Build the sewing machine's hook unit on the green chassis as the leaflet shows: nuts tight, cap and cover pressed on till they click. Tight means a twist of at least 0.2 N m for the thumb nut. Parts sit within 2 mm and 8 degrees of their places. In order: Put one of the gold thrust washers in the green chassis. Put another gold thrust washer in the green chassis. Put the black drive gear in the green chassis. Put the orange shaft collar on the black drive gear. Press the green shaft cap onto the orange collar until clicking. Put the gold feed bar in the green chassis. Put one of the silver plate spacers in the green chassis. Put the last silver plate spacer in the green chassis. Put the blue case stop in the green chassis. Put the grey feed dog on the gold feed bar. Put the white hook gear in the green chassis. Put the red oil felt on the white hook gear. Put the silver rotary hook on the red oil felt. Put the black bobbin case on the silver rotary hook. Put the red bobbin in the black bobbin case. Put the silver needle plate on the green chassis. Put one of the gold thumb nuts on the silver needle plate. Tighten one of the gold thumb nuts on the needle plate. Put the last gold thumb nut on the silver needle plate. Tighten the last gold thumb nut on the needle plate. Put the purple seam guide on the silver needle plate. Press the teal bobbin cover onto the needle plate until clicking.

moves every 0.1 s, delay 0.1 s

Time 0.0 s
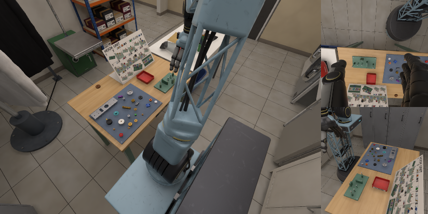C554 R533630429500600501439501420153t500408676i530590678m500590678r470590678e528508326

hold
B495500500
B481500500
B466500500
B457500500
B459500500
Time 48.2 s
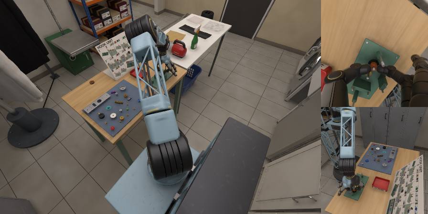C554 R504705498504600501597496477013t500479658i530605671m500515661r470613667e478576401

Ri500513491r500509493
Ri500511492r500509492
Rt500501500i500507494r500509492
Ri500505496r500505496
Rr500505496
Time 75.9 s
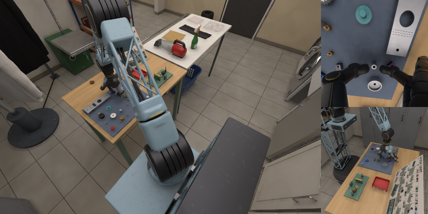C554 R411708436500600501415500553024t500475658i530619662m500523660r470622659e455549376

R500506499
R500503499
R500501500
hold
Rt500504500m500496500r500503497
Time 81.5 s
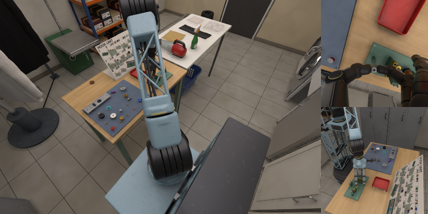C554 R481697470501600503531497595010t500481657i530606670m500514660r470610669e479548385

R500510500
R500507500
R500503500
hold
hold
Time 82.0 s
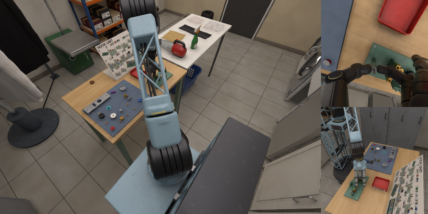C554 R481701470501600503531497595010t500481657i530606670m500514660r470610669e479550386

Rt500501499m500497499r500503498
Rt500501500m500499500r500501499
Rt500499500m500501500r500499500
Rr500499501
Rt500499500m500501500r500498502
Rt500498500m500501500r500497502
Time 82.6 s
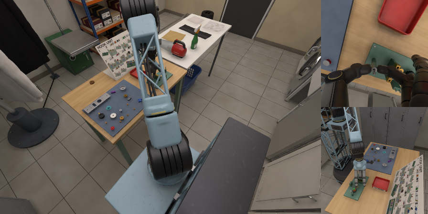C554 R481701470501600503531497595012t500480657i530606670m500516660r470610669e479550386

Rt500497500m500503500r500499500
Rt500497500r500502499
Rt500499500i500508495m500503500r500511492
Ri500512492r500510493
Ri500513491r500514489
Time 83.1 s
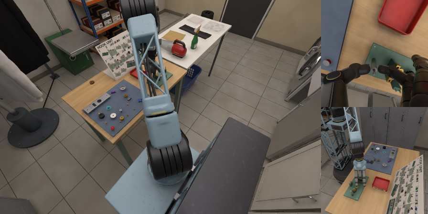C554 R481701470501600503531497595018t500478657i530607669m500519660r470607671e479550386

Ri500511492
Ri500507494r500508494
Ri500504497
Ri500501499r500505496
R500498500i500504496r500506495
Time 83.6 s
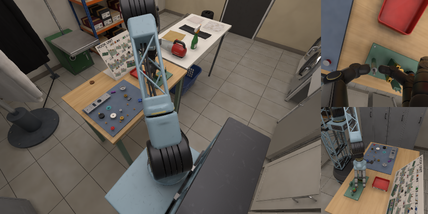C554 R481701470501600503531497595019t500478657i530622660m500520660r470619662e479550386

R500490500i500503497
R499479499t500498500i500503497m500502500
R497469495500502500500i500504496m500503500
R492465488499505500500r500502498
R479474472499511500500
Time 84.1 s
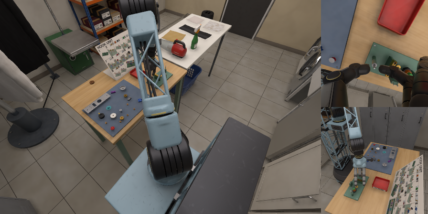C554 R481693469501600503532497595022t500477657i530622660m500521660r470623659e479545382

R467486457499518500500i500503497
R462496449499523500500
R462499448499527500500r500503497
R462500448499530500500
R461500447499531500500i500503497
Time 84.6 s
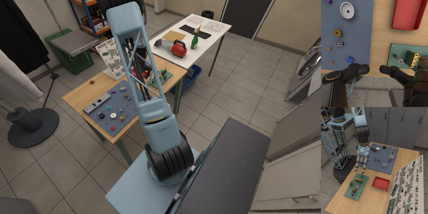C554 R465686448501600502563498578024t500476657i530621660m500523660r470622659e467533366

R462500448499531500500
R464500450499531500500
R464501452499531500500i500503497
R464503451499530500500
R464509451499528500500i500503497
